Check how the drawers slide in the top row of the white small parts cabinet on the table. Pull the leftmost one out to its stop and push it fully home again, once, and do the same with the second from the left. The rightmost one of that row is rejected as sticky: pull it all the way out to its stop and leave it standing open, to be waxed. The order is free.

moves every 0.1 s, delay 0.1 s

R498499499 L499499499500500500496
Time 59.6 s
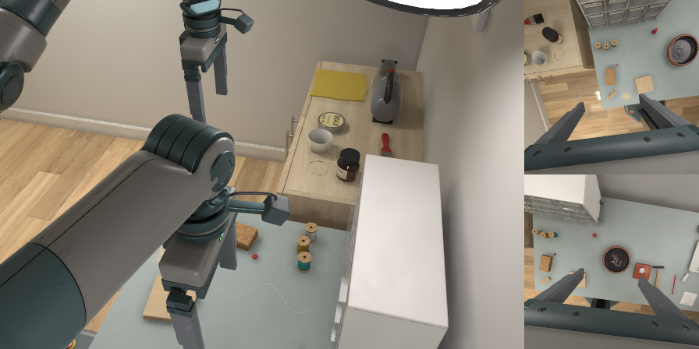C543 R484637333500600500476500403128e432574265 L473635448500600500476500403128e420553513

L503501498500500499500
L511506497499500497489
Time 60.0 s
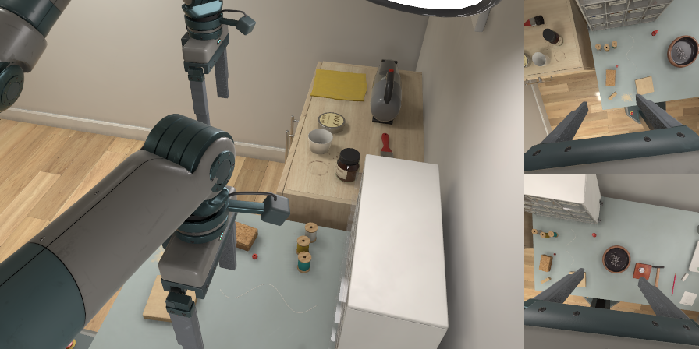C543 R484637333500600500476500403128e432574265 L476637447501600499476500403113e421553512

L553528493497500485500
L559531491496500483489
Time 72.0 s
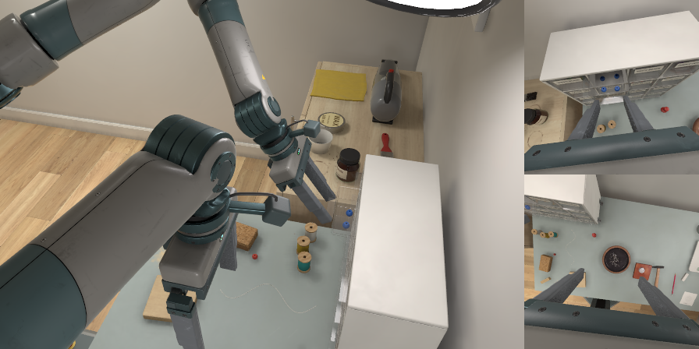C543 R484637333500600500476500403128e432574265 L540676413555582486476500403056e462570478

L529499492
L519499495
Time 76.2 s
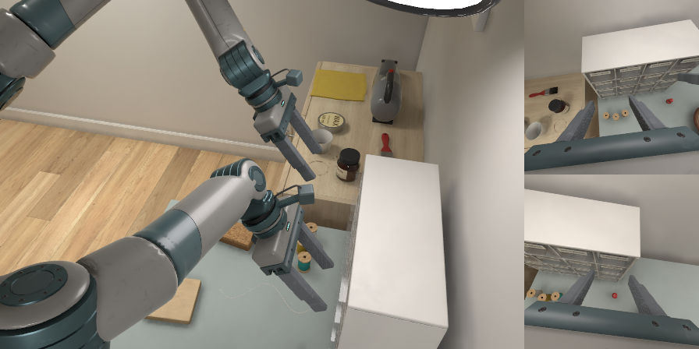C543 R530675365555582486476500403080e449597304 L528661434556582486476500403081e443562499

R512500496500499499500
hold
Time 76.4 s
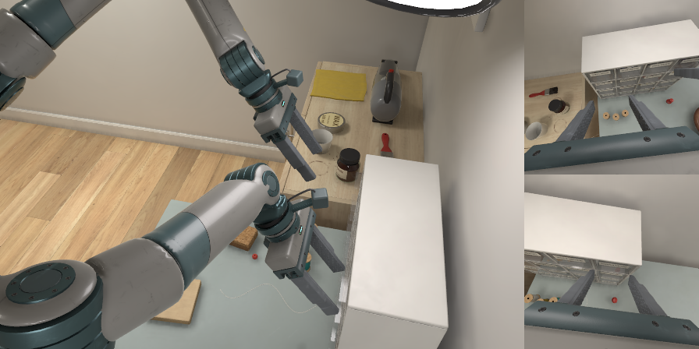C543 R535676364555582486476500403080e449598306 L529661434556582486476500403081e443562499

hold
R500498498500500499465
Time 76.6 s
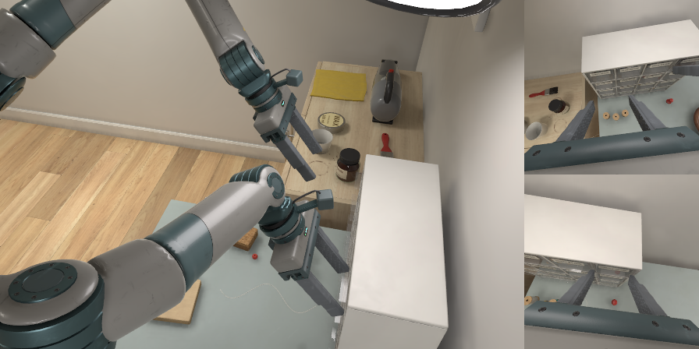C543 R536676364556582487477500403080e449599306 L528661434556582486476500403081e443562499

hold
hold
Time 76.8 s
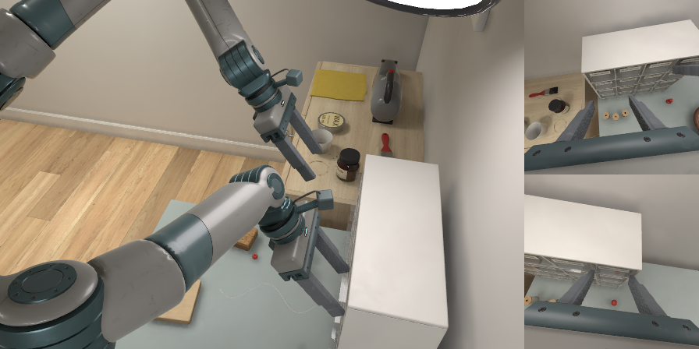C543 R536676364556582487477500403068e449599306 L528661433556582486476500403081e443562499

R499498500500500500500
R497498500
R490498502
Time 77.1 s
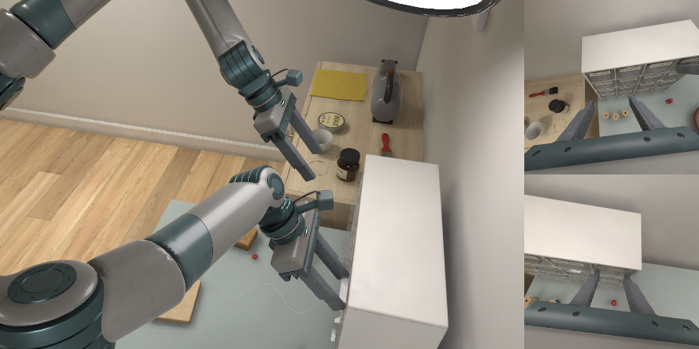C543 R536676364556582487476500403055e449598306 L528661433556582486476500403081e443562499

R479498505
R463498508
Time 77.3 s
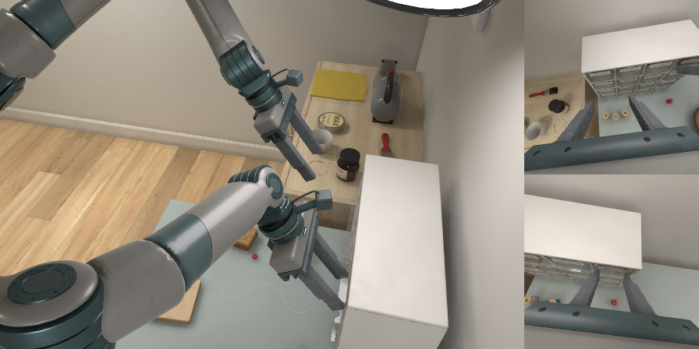C543 R535676364556582487476500403055e449598306 L529661433556582486476500403081e443562499

R449499512
R440499514
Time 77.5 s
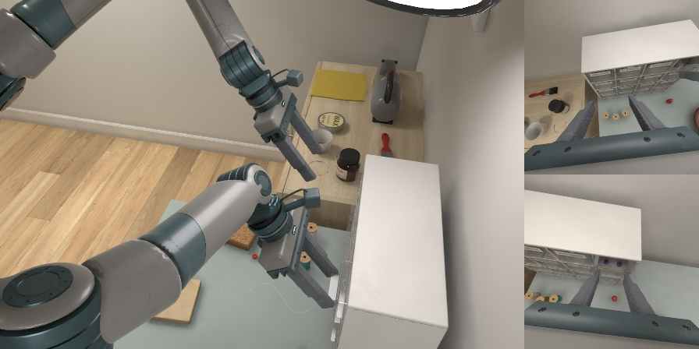C543 R527676366556582486476500403055e449596303 L529661433556582486476500403081e443562499

R438499514
R446499512
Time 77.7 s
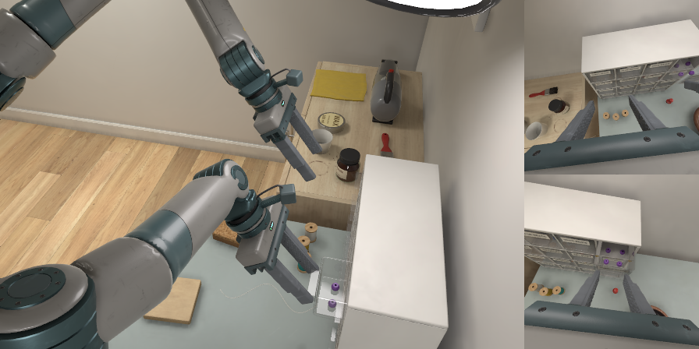C543 R520676368557581486476500403055e449595303 L528661434556582486476500403081e443562499

R456499510
R468499507
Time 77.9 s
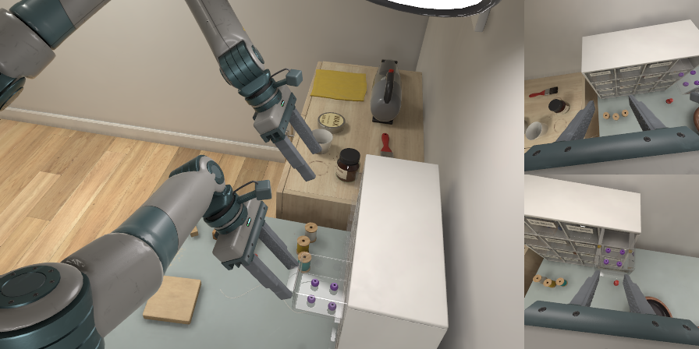C543 R510676370557581486476500403055e448594302 L528661434556582486476500403081e443562499

R478499504
R487499502
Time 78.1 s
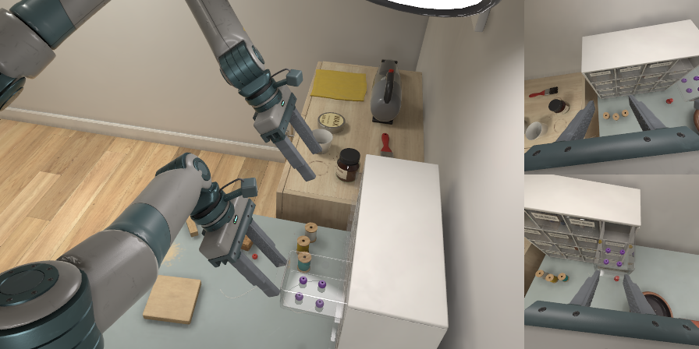C543 R507676371557581486476500403055e448593302 L528661434556582486476500403081e443562499

hold
R494499500
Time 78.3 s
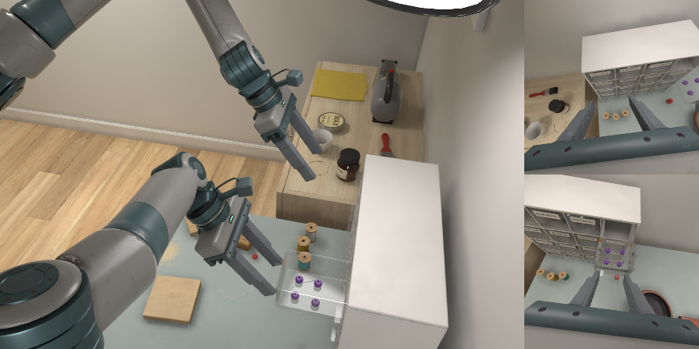C543 R506676371557581486476500403055e448593302 L529661433556582486476500403081e444562499

hold
hold
R494499500500500501525
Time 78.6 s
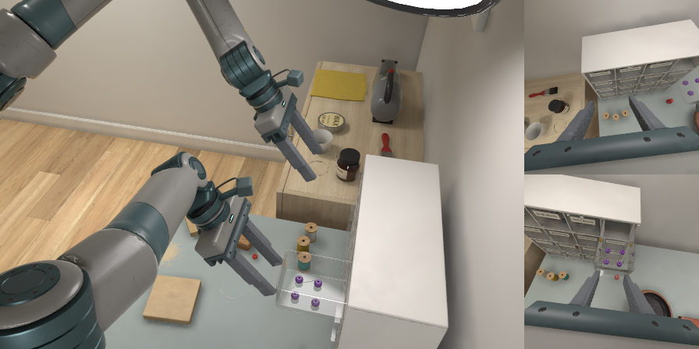C543 R506676371557581486476500403055e448593302 L529661433556582486476500403081e443562499

hold
R495498500
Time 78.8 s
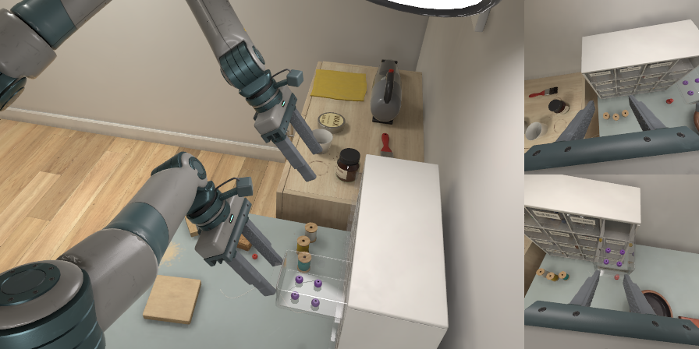C543 R505676371556582487476500403078e448593302 L529661434556582486476500403081e443562499

hold
R496497500
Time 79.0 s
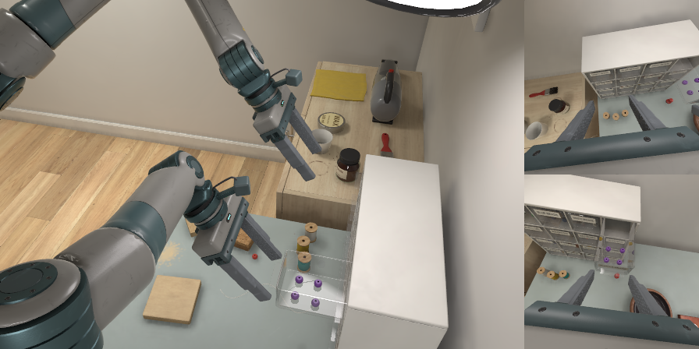C543 R504676371556582486476500403080e448593302 L528661434556582486476500403081e443562499

R490493501
R481482503
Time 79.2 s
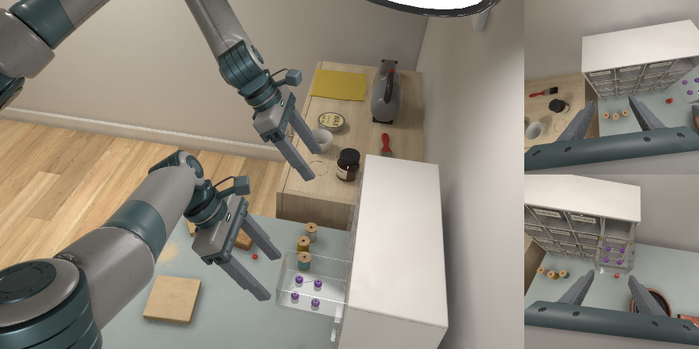C543 R504676372556582486476500403080e448592302 L528661434556582486476500403081e444562499

R472469505
R469458506e495468501
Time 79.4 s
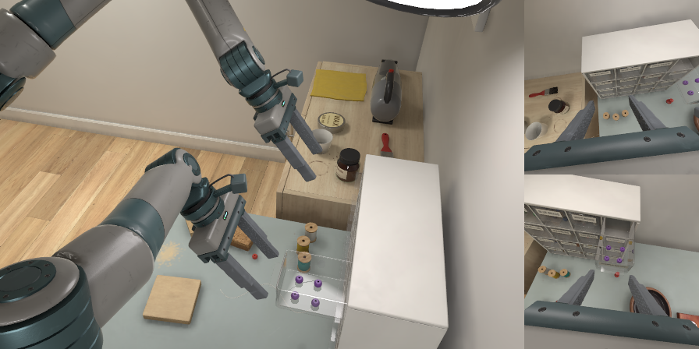C543 R502674372556582487476500403080e448591302 L529661433556582486476500403081e444562499

R469455507
R474459505
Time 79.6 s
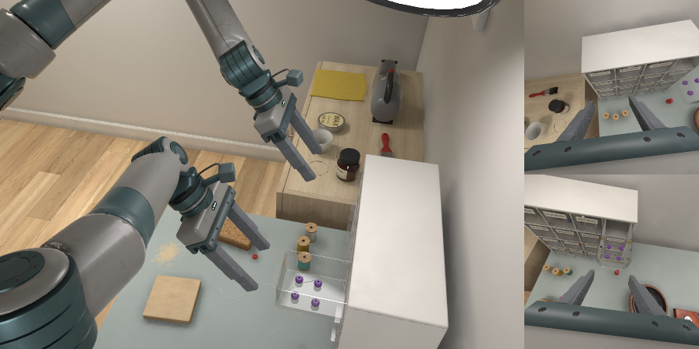C543 R496666373556582487476500403080e447584302 L528661433556582486476500403081e444562499

R480468504
R487480502
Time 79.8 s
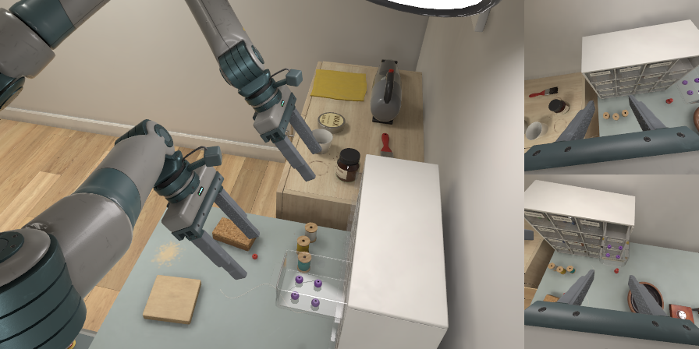C543 R493661374556582487476500403080e446581302 L528661434556582486476500403081e444562499

R493489500
R496495499
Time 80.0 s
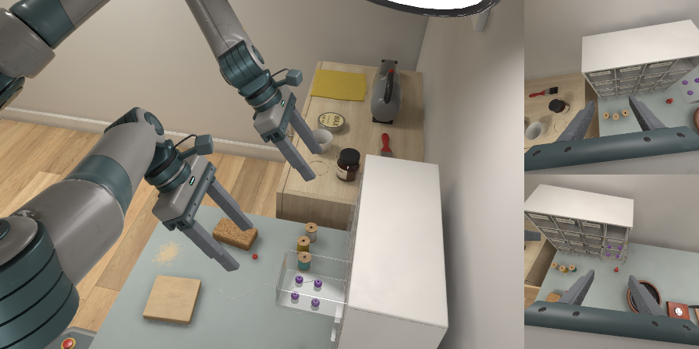C543 R491657375556582487476500403080e446578302 L528661434556582486476500403081e444562499

hold
hold
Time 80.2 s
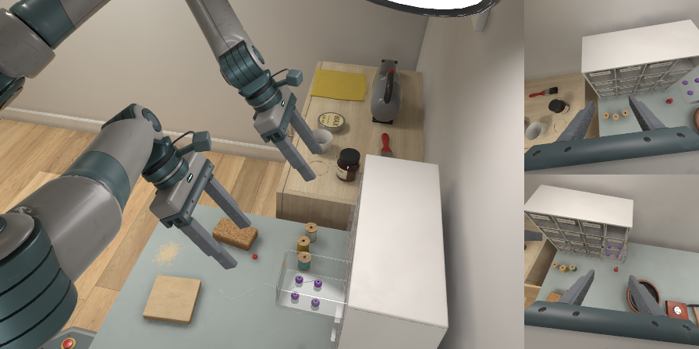C543 R490656375556582486476500403080e445577302 L529661433556582486476500403081e444562499

hold
hold
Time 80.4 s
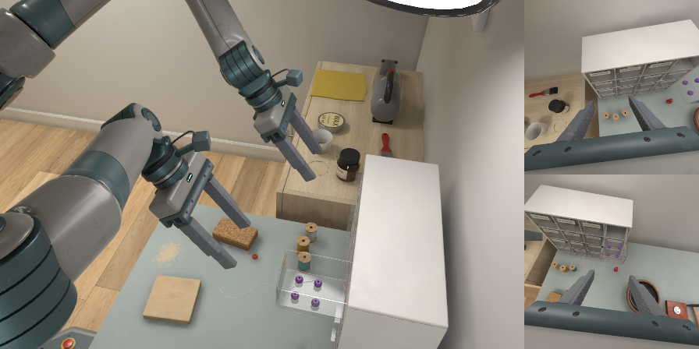C543 R490656375556582486476500403080e445577302 L528661433556582486476500403081e444562499

hold
R499499500
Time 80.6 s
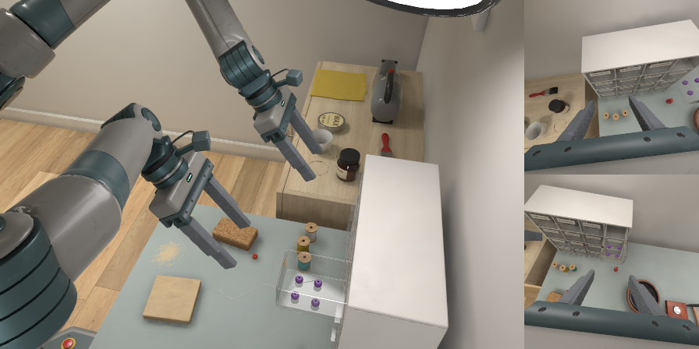C543 R490656375556582486476500403080e445577303 L528661434556582486476500403081e444562499

hold
hold
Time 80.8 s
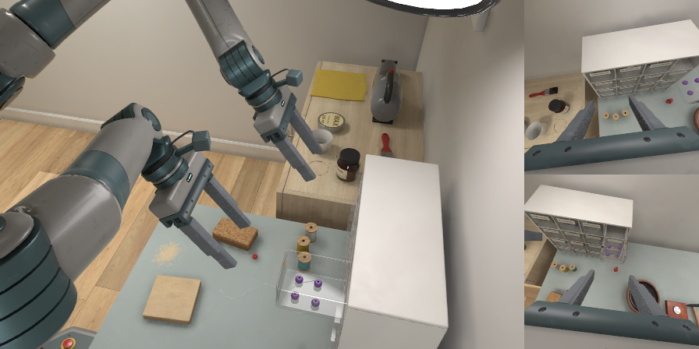C543 R490656375556582486476500403080e445577303 L528661434556582486476500403081e444562499

hold
hold
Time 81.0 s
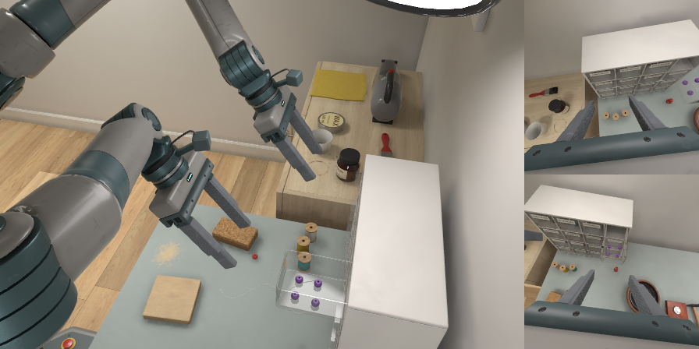C543 R490656375556582486476500403080e445577303 L528661433556582486476500403081e444562499

done
